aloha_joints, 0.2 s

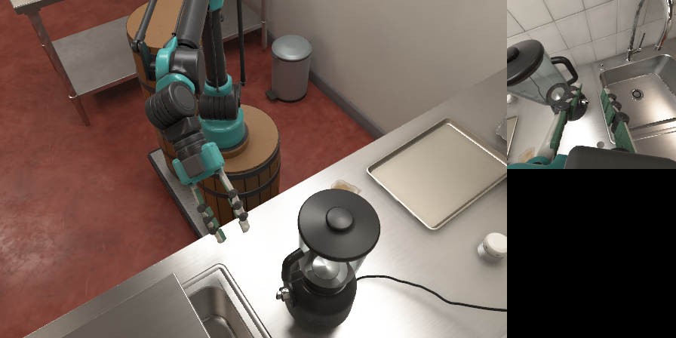R joints 36 -1 90 38 48 -22, 812 -330 323, 81 -1 -59, -29 -88 -38, 40. Camera 1171 -491 1010, -52 31 -79, 54 84 -2
[0.626, -0.016, 1.572, 0.664, 0.846, -0.379, 0.34]

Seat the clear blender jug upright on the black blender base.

done
